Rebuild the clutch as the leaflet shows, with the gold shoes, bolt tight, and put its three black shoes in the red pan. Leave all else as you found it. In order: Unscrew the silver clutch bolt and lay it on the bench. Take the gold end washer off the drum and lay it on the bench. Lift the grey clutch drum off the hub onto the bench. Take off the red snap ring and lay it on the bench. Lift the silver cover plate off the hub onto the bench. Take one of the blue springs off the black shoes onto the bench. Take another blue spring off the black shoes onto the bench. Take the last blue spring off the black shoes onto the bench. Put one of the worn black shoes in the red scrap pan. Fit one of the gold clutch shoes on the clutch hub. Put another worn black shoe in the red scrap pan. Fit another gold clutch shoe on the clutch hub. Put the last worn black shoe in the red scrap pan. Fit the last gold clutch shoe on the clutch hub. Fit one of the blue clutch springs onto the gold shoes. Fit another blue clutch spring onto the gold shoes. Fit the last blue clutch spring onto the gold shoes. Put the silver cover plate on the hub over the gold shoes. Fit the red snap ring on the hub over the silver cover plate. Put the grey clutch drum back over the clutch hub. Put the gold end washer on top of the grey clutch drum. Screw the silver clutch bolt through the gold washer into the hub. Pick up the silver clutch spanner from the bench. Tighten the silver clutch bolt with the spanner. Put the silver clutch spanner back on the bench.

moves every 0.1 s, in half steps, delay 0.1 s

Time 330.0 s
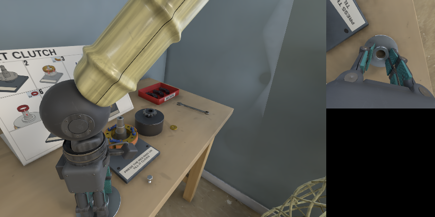C530 R471593297500600500511500401040e551451330

R500498500
R500484500
R501466501
R503448508
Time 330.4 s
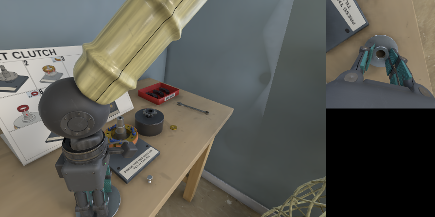C530 R471591297500600500511500401040e552450330

R502440518
R504440534
R504438549
R506428568
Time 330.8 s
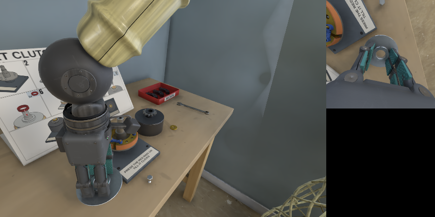C530 R472579302499600500511500401040e555442334

R508420583
R507420593
R507432596
R508460594
